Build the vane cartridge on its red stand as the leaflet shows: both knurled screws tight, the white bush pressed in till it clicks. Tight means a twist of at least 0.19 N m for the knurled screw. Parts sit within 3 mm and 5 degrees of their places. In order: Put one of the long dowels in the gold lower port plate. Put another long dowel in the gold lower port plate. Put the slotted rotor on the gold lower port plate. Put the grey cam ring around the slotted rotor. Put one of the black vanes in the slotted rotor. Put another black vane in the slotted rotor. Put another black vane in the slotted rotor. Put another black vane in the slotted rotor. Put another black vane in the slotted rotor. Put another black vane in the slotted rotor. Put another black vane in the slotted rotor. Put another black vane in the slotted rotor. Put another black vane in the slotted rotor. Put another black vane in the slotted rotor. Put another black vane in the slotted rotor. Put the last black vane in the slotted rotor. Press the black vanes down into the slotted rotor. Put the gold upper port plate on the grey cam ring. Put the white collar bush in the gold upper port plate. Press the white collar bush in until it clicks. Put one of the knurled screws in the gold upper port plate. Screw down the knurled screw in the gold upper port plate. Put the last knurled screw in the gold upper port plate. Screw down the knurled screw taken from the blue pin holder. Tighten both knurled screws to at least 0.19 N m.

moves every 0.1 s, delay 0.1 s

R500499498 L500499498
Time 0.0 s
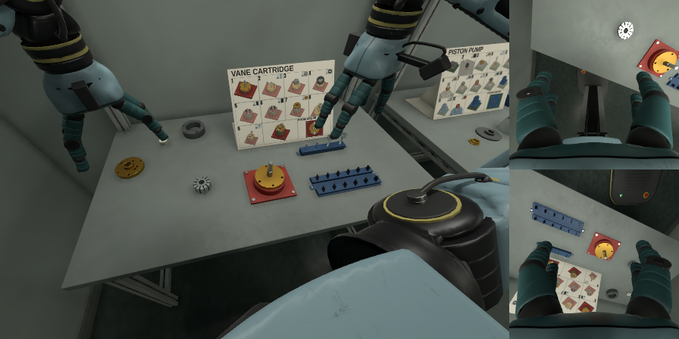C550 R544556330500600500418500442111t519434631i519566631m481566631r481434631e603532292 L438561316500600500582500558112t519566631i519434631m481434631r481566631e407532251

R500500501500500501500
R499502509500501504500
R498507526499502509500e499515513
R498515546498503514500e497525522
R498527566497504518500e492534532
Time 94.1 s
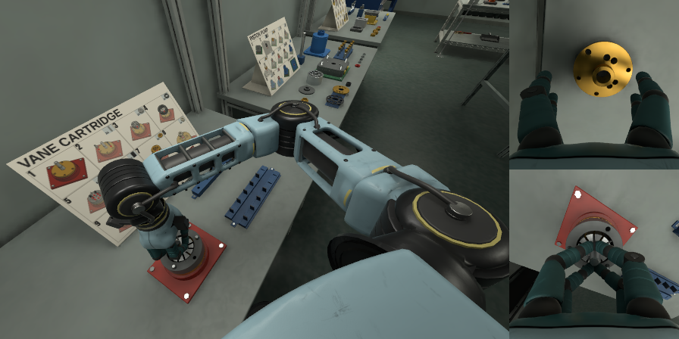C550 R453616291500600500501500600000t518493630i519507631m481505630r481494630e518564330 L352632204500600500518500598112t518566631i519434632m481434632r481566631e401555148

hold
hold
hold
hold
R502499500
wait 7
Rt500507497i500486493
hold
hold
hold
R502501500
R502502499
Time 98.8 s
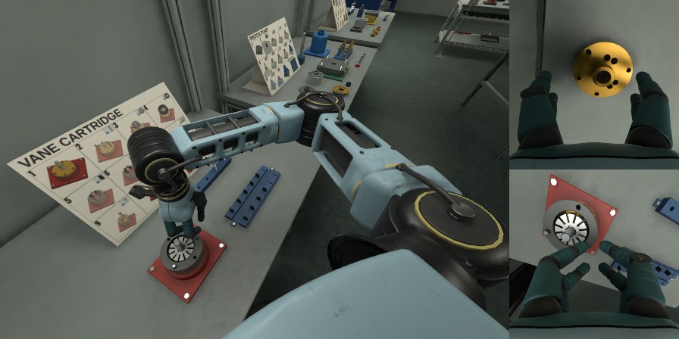C550 R463610303499600500513500599013t518485631i519515631m481514631r481486631e533562334 L352632204500600501518499598112t518566631i519434632m481434632r481566631e401555148

R547520559501512499500
R547520558501513499500
R547520558500513499500
R548520558500513500500e548496488
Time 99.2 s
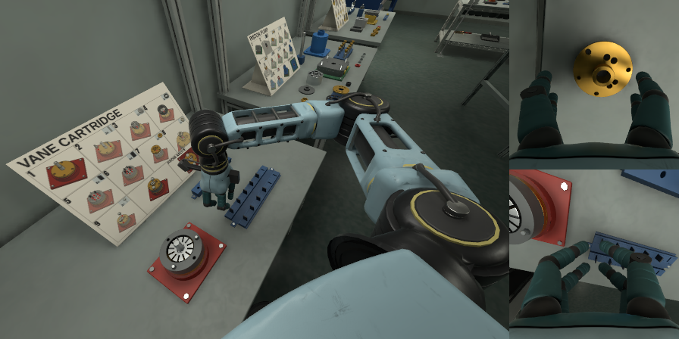C550 R478616323499600500527501596013t518485631i519515631m481514631r481486631e554563334 L352632204500600501518499598112t518566631i519434632m481434632r481566631e401555148

R547520559501513500500e540494488
R547520558501512500500
R544521554501512500500
R537523545501510500500
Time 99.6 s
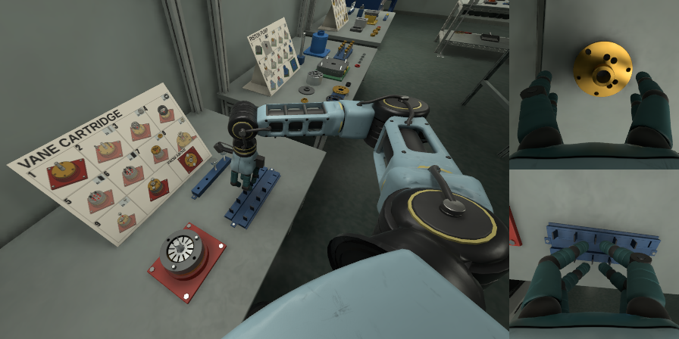C550 R492623340499600499539501592013t518485631i519515631m481514631r481486631e569562330 L352632204500600500518500598112t518566631i519434632m481434632r481566631e400555148

R527526533501509499500
R516526519
R507523509
R503515502
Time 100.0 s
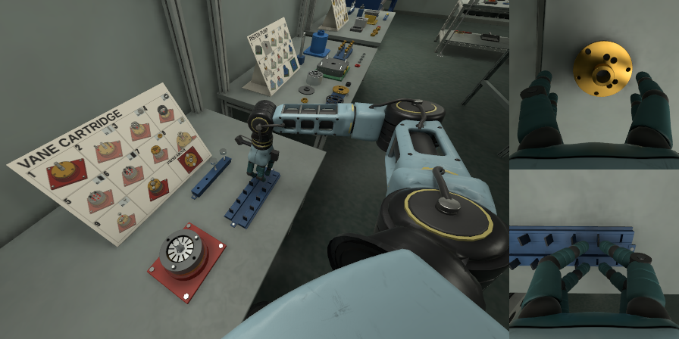C550 R504632355500600499550501586013t518485631i519515631m481514631r481486631e574563327 L352632204500600500518500598112t518566631i519434632m481434632r481566631e400555148

hold
hold
hold
hold
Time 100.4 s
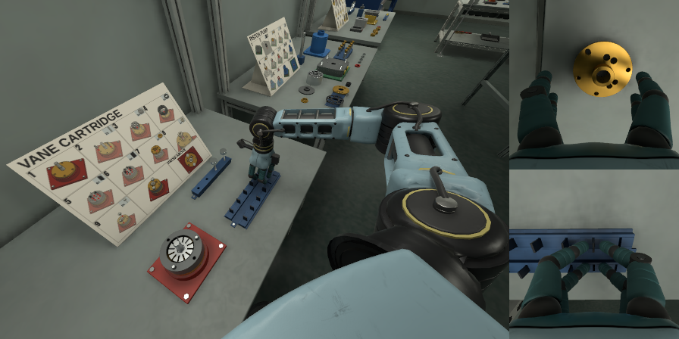C550 R505636356500600500551500586013t518485631i519515631m481514631r481486631e574564327 L352632204500600500518500598112t518566631i519434632m481434632r481566631e400555148

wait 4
R500500499
hold
hold
hold
Rt500505500i500495500m500496500r500504500
R500499500
Rt500505500i500495500
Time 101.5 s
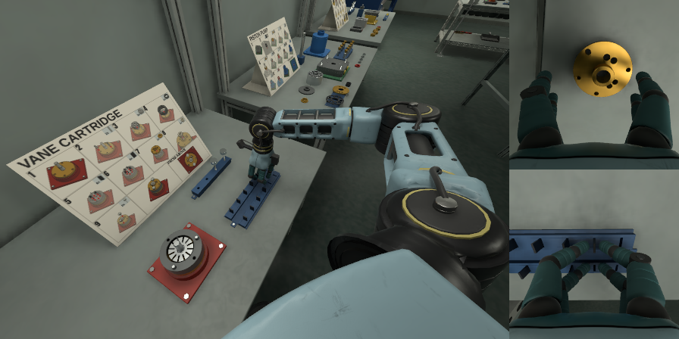C550 R504636356500600500551500586009t518487631i519513631m481513631r481487631e574564327 L352632204500600500518500598112t518566631i519434632m481434632r481566631e400555148

Rt500505500i500495500m500496500r500504500
Rt500505500i500495500m500496500r500504500
Rt500505500i500495500
Rt500500499i500500499m500496501r500504501
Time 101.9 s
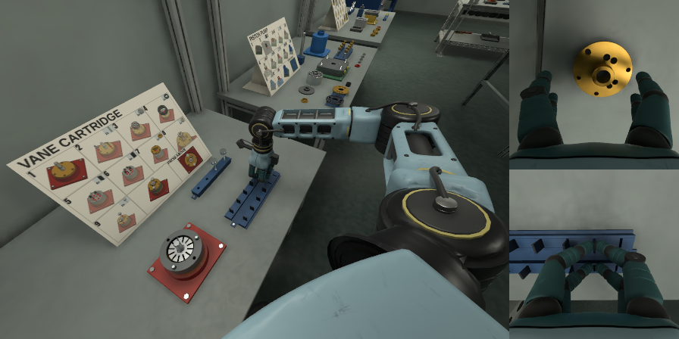C550 R504635356500600500551500586000t518493631i519509632m481508631r481492631e573564328 L352632204500600500518500598112t518566631i519434632m481434632r481566631e400555148

Rt500502499i500497499m500500501r500501500
Rt500505498i500492497m500496498r500504498
Rt500509497i500487495m500491495r500509495
Rt500510496i500485493m500488494r500512494
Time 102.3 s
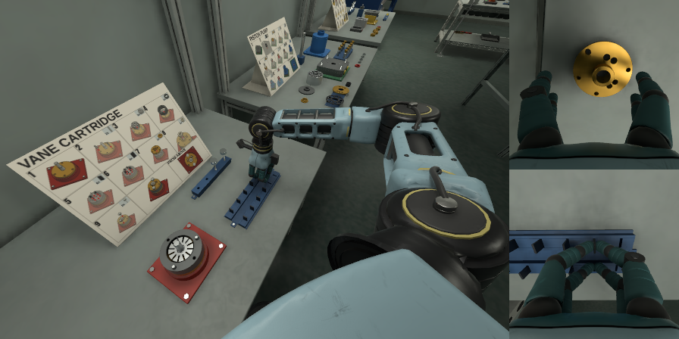C550 R504635356500600500551500586000t518494631i519508632m481506631r481494630e573564328 L352632204500600500518500598112t518566631i519434632m481434632r481566631e400555148

hold
Ri500485493
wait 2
R501492499
R500482498500501501500
R496471493500507501500
R490464486500514500500
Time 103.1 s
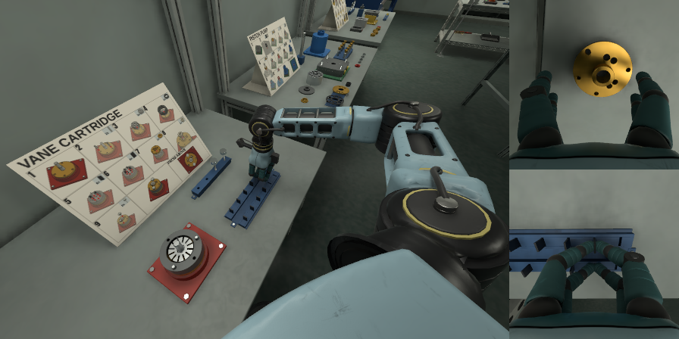C550 R504633356500600500551500586000t518494631i519508632m481506630r481494630e574563327 L352632203500600500518500598112t518566631i519434632m481434632r481566631e400555148

R479466471500522500500
R468472457500528500500
R461477446500532500500
R458479442499533500500
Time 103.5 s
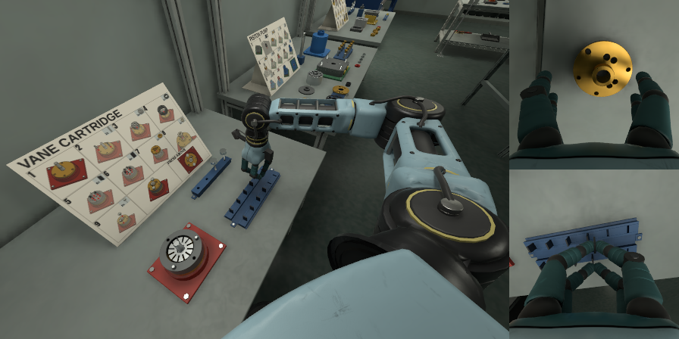C550 R498622348499600501568500573000t518494631i519508631m481506630r481494630e572561328 L352632204500600500518500598112t518566631i519434632m481434632r481566631e400555148

R457479440499534500500e459501513
R457480440499534500500e453499513
R457479440500535500500
R457480440500535500500
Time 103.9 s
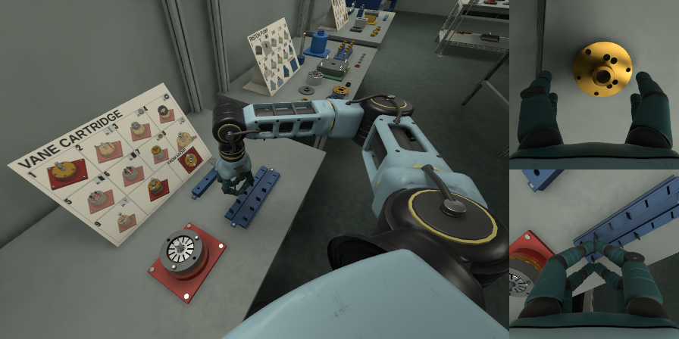C550 R485616331499600501589500546000t518494631i519508631m481506630r481494630e560562333 L352632204500600500518500598112t518566631i519434632m481434632r481566631e400555148

R457479440499535500500
R457480440499534500500
R457483440499534501500
R457486440500534501500
